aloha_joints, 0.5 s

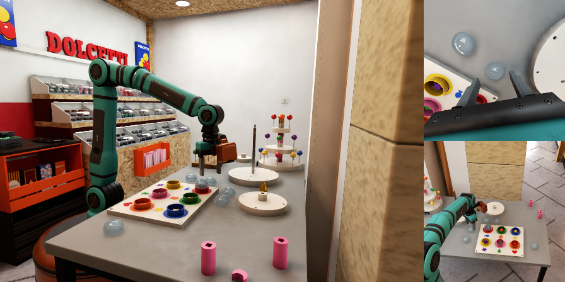R joints -17 0 113 0 67 39, 604 170 834, 0 0 -100, 37 93 0, 65. Camera 1221 -545 1101, -64 75 -15, 76 65 1
[-0.304, 0.001, 1.976, -0.002, 1.163, 0.689, 0.59]

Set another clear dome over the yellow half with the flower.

[-0.305, 0.019, 2.018, -0.002, 1.103, 0.690, 0.59]
